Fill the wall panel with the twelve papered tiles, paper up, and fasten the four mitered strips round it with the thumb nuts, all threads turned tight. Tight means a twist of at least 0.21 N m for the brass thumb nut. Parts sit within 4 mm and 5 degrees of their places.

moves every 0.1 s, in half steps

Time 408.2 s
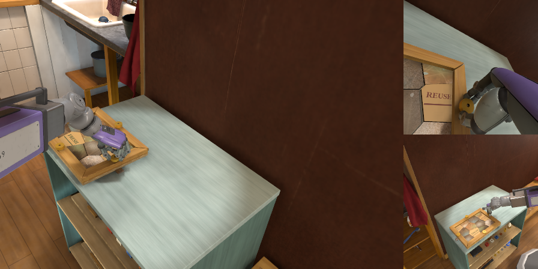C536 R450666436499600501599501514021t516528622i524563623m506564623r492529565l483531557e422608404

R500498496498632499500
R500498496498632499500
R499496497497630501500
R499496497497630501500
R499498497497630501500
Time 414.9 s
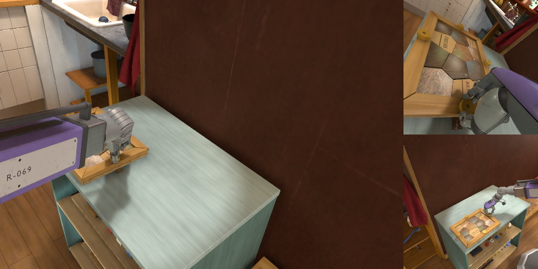C536 R450666437499600499484501599020t515527622i524562623m506563624r492529570l484530561e449608388

R502498496502596496500r500499496l500500498
R502498496501590498500t500511497r500499496l500500498
R500498496501590498500
R500496496501596498500
R502496496502602496500r500500497l500501499
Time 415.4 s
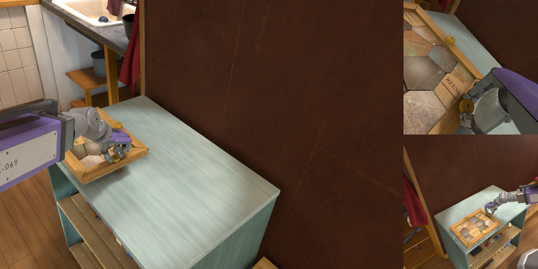C536 R450666437499600499560501580021t515528622i524562623m507564624r492528566l483530557e432607389

R502498496501614498500
R500496496499626497500
R500496496499632497500
R500496496499634497500
R500496496498632499500m499489495r500501498
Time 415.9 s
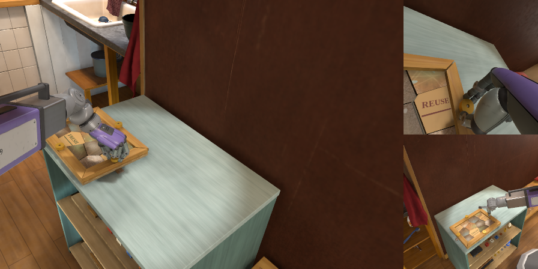C536 R450666436500600501599500488021t515527622i524562623m507564624r492528565l483531556e421608411

R497496497498632499500
R497496497497634501500
R497496497497632501500
R496496498499632502500
R498496499499624502500
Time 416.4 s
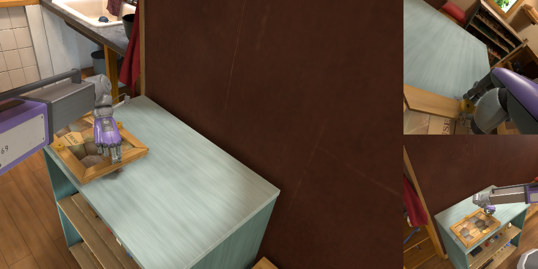C536 R450666436501600501533501406021t515527622i524562623m506563623r492529564l483531556e433609436

R498496499497582501500
R498496499497534501500
hold
hold
R499498497500500500500
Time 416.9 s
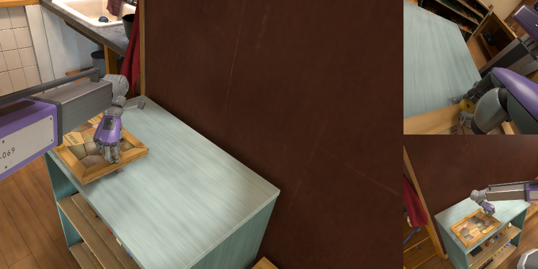C536 R450666436501600499497499400021t515527622i524562623m506563623r492529564l483531556e442610440

hold
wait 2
R500496500502496501500t500510497i499496499m500492497
Rt500504499i499498500m500496499
R499496502502496501500t500499500i500501500m499500500r500501500
R499496502502488501500m500501500r500499500
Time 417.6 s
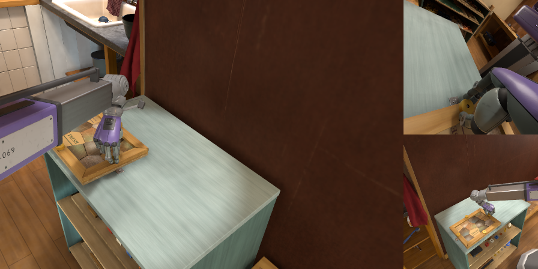C536 R450666436500600499497499400022t515526622i524562623m506564624r492529564l483531556e442610440

R500498500502446501500t500499500r500499500
R500498500502402501500t500498500i499500500m500500499r500500499
R500498500500374500500t500497500i500501500m500501499
R500498500501368498500t500494500i500507500m500507499r500501502l500500502
R501498498501366498500t500497500i500511500m500508499r499501506l500500505
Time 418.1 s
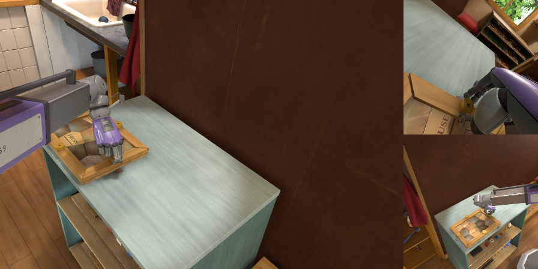C536 R450666436499600500567501426029t515523622i524566623m506567623r492529564l483531557e426609430

R501498498501366498500t500499500m500507499r499500505l500500510
R501496498501364498500t500502500i500503499m500502500r499502509l500500506
R500496500501364498500i500498499l500501508
R499496497501364498500t500502500m500498501r500502506l500501506
R499498497501368498500m500499500r500501503l500501506
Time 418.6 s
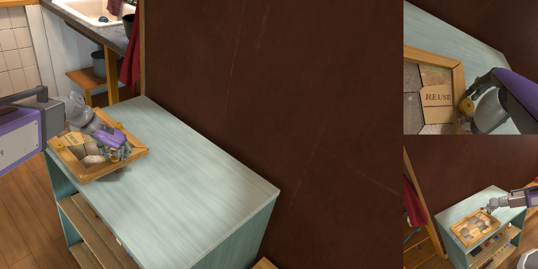C536 R450666437499600499596501528035t515523622i524572623m506572623r491531576l482531567e422608402

R499496497503378499500r500500502l500501502
R501496498503390499500l500501502
R501496498503398499500
R501496498503404499500
R503496499503406499500
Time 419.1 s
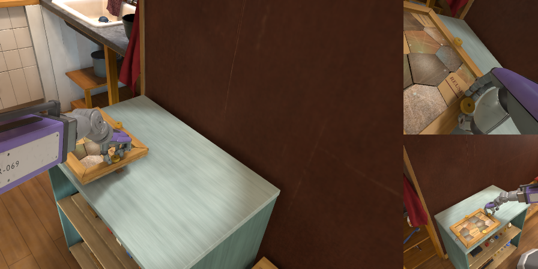C536 R449666436500600498536502593034t515523622i524572623m506572623r492531578l482532570e437607387

R503496499502404501500
R503496499502400501500
R503496499504394502500
R503498499502384501500
R501498498502374501500
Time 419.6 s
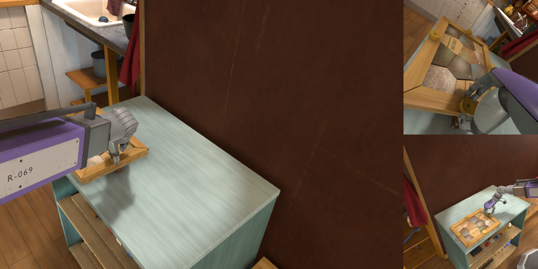C536 R449666436500600499453501588034t515523622i524572623m506572623r492531578l482532570e456608392

R501498498502366501500
R501498498501366503500
R503500499500366500500
R503498499500368500500
R503498499498366499500
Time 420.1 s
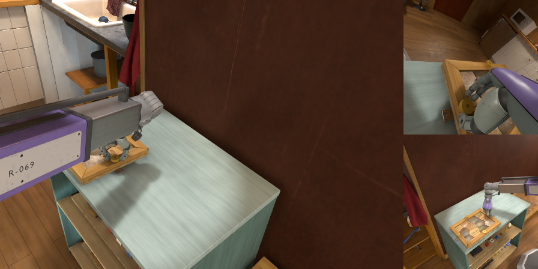C536 R449666436501600501400501496034t515523622i524572623m506572623r492531578l482532570e467609418

R503498497498366499500
R501498498498366499500
R501498498497372501500
R500498500497412501500
R498498499498460499500
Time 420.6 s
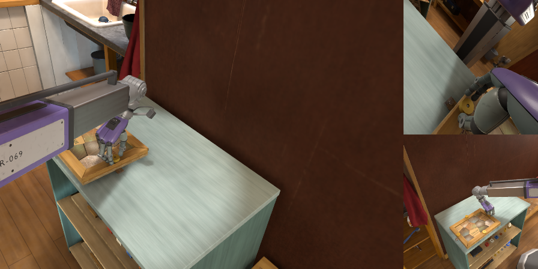C536 R450666436500600500451500413034t515523622i524572623m506572623r492531578l482532570e454610438

hold
hold
R501498498
Rt500503500i500499500m500497500
Rt500505500i500497500m500496500
R502498496m500496500
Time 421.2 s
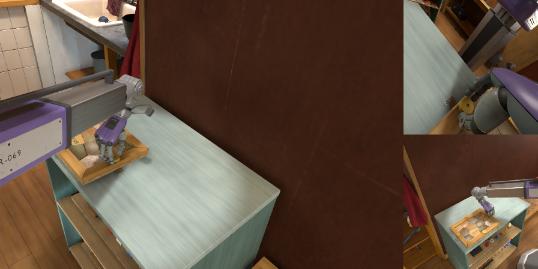C536 R450666436500600500455500411030t515525622i524571623m506570623r492531578l482532570e452610439

Rt499500500i500497500m500496500
R501498498500502500500i500498500m500496500
Ri500497500m500496500
R501498498500524500500m500496500
R499500497502570501500i500497500m501500500
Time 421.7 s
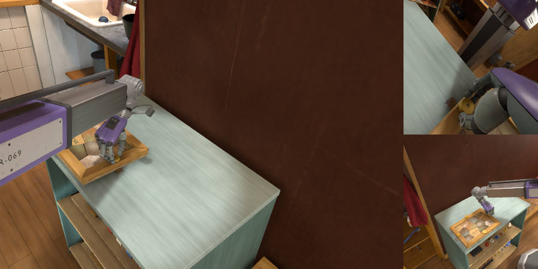C536 R450666436500600500450500413026t515525622i524567623m506565623r492531578l482532570e453610438

R501500498502610501500i500497500m500501500
R501498498502628501500
R500496500500628500500i500497500
R498498499502630501500t501507499i499499500m500496499
R498498499502630501500t502519494i498493498m500490496r500499497l501499498
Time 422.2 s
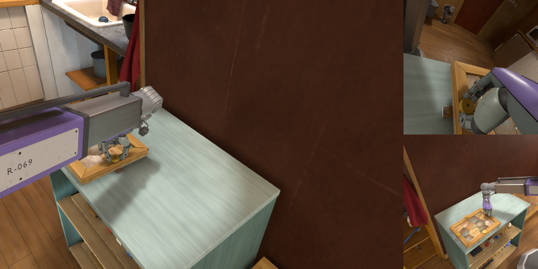C536 R450666436501600499400501496024t515526622i524564623m506566623r492531578l482532570e467609419

R501498498502630501500t504530488i498487496m499485493r500499496l501499496
R500498500502630501500t504531486i498485495m499483492r500499496l502499496
R500496500503630499500m499483493r500499496l502499496
R501496498503628497500t504530487r500499496l502500496
R501496498503622497500r500499496l501499496
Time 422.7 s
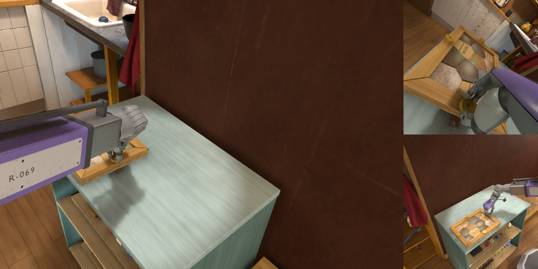C536 R450666437500600498451501587019t515529621i524563622m506564622r492530574l484531564e457608393

R501496498503614499500r500499496l501499496
R500496500503604499500i497485496r500499496l500499496
R500496500502594496500
R500496500502588496500r500499496
R501496498501590498500r500499496l500501499
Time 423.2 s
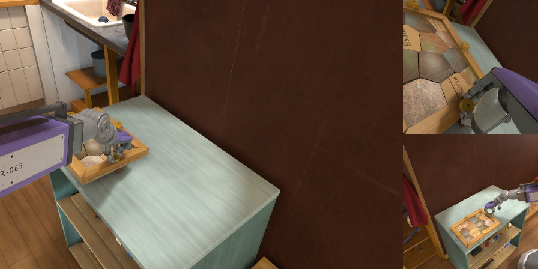C536 R450666437499600499535501594019t514529621i524563623m506564623r492528569l484530559e438607387

R501496498501594498500
R503496499502590496500
R503496499502574496500i497485495r500500497l500501499
R503496499501562498500
R503496499499556497500
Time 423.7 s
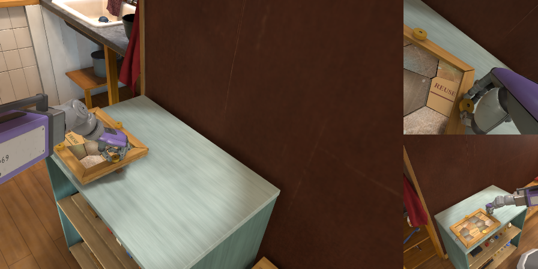C536 R450666437499600500586500550019t515529622i524563623m506564623r492528565l483531557e425608395

R501496498498556499500
R501496498498556499500
R503496499500556500500t504527488i498487496m500485493r500501498
R503496499501556498500t504523491i498490497m500488495
R502496496500556500500t506526490i498488497m500486494
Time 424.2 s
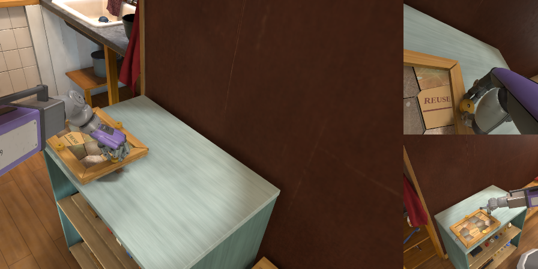C536 R450666437500600501600500504019t511529621i524562622m506564623r492528564l483531556e421609407

R502496496498556499500t508529487i497487496m499484492
R502496496498556499500t508531486i497486496m499483492
R502496496500556500500t507531486
R502496496500554500500
R502496496499554502500
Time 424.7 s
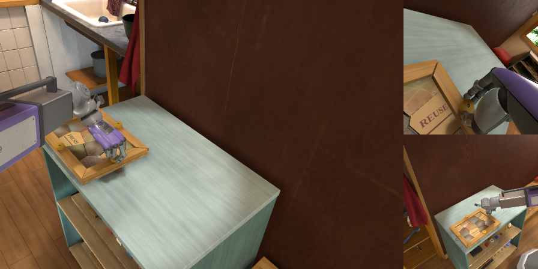C536 R450666436501600500591500458019t514529622i524562623m506563623r492528564l483531556e421609420

R502496496499556502500
R502496496500556500500
R502496496500556500500
R500496496500556500500
R500496496499548502500
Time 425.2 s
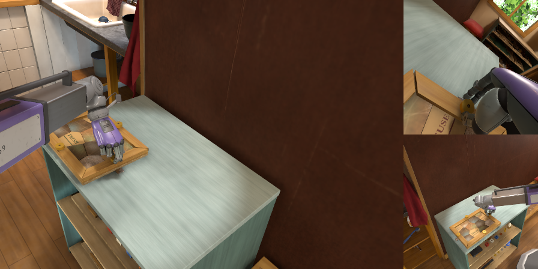C536 R450666436501600501562500421019t511529621i524562622m506563623r492528564l483531556e427610431

R500496496499536502500
R500496496499526502500t511531486
R500496496500520500500
R499496497500518500500t514531486
R499496497500518500500
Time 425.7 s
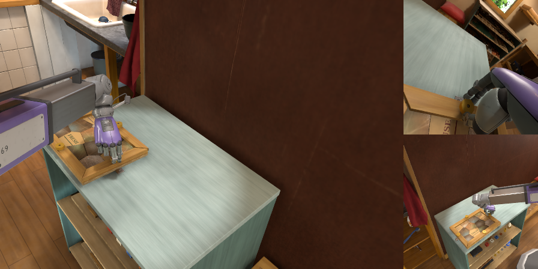C536 R450666436501600500542500409018t509529621i524562623m506563622r492528564l483531556e431610435

R501496498499526502500
R501496498501540503500
R501496498502544501500t515531485i497485495m499486493
R501496498500536500500
R501496498500526500500
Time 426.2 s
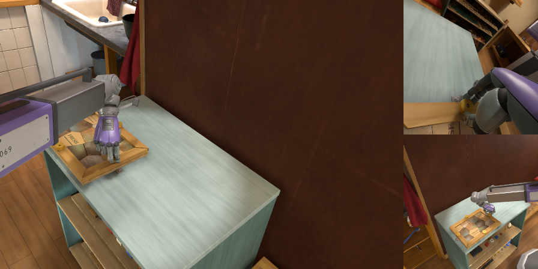C536 R450666436501600500515499401018t509529621i524562622m505562622r492528564l483531556e437610439

R501496498502522501500t517532485
R501496498502520501500
R501496498502520501500
R503496499500516500500
Rt519532484m500486494
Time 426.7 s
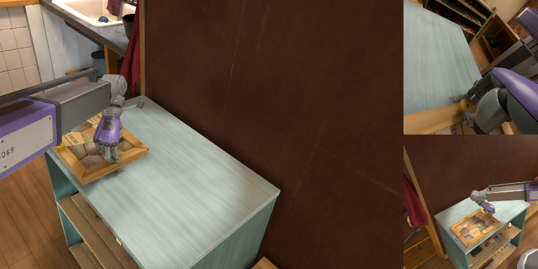C536 R450666436501600500500500400018t509529621i524562622m505562622r492528564l483531556e441610440

hold
R501498498500498500500
hold
Rt520532484
R501498498502502501500
hold
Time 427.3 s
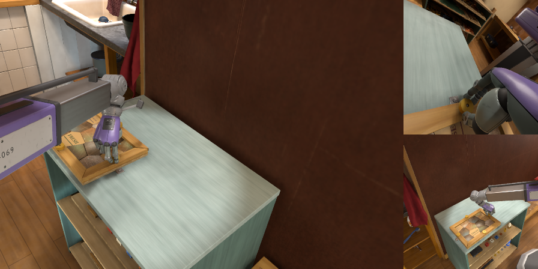C536 R450666436501600499500499400018t510529621i524562622m506562622r492528564l483531556e441610440

Rt511517494i498492498m500493497
Rt499500500i500499500m500501500r500500501
Rt499499500i500501500r500500501
Rm500501500r500500499
R501496498t502500500i500501500m500501500r500500499
Rt502499500i500501500m500501500
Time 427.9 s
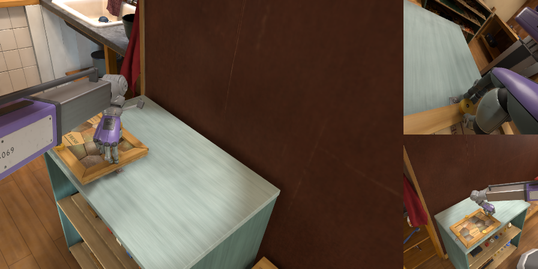C536 R450666436501600499500499400022t508527621i524564623m506564622r492528564l483531556e441610440

Rt502496500i500505500m500505500r500500501
Rt505492500i500509500m500508500r499501505l499501504
Rt506492500i500510500m500509500r499501506l500500505
Rt505496500i500506500r499503507l500500507
Rt502500500i500502500r500502508l500500510
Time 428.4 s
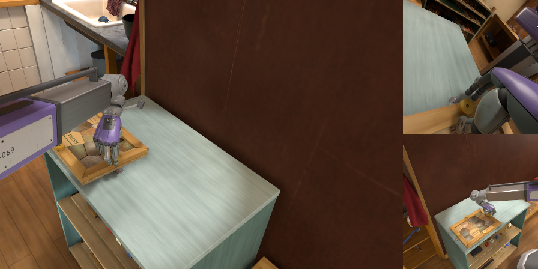C536 R450666436500600499499499400040t514519622i524574623m506574623r492530570l483531561e441610440

R501496498t501500500i500502500m501502500r500501507
R501478498504500502500t500496500i500505500m501505500
R502456496506498502500t500492500i500508500m500508500r500500502
R498430488510492502500t500491500i500509500m500509500l500501502
R496416479511482500500
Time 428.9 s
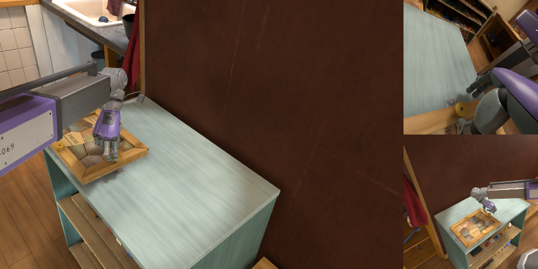C536 R450659436499600503501503400053t515513622i524581623m506581623r492531578l482532569e441603437

R491404459509464499500
R486408442503446499500
R481424433494434498500
R479444432489434495500
R481464437489438495500
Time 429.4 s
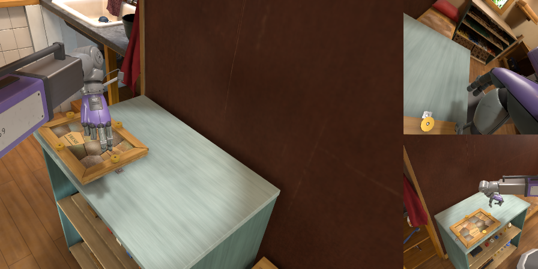C536 R446639423498600503544504410059t515510622i524585623m506585623r492531578l482532570e428585419

R485476444493444497500
R486486451496452498500
R488492456500460500500
R493496466500470500500
R496496474500478500500
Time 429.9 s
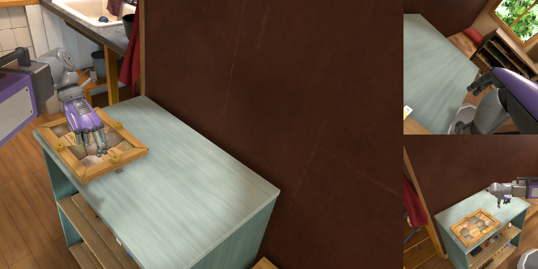C536 R443635411499600500575501434059t515510622i524585623m506585623r492531578l482532570e419583401

R497498486501488498500
hold
hold
hold
hold
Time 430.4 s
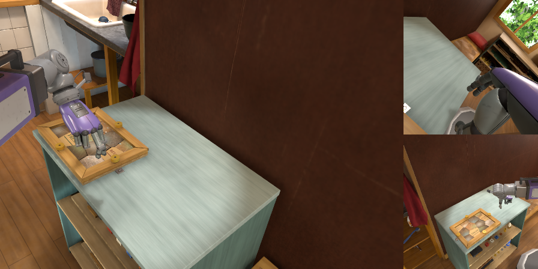C536 R443635409500600500579500438059t515510622i524585623m506585623r492531578l482532570e417583398

hold
hold
hold
hold
hold
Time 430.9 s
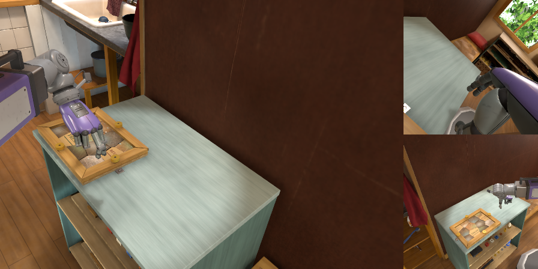C536 R443635409500600500578500438059t515510622i524585623m506585623r492531578l482532570e417583398

done
